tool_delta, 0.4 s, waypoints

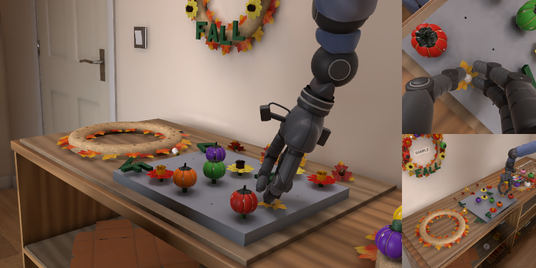R 142 300 788, -32 93 17, 9 -15 98, 9, tips 0 -16 177, 15 15 178, -15 15 178. Camera 372, 1 24 97, 100 -3 0

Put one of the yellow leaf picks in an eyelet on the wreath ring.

R500500500500500500495t500504499i500498499m500498499
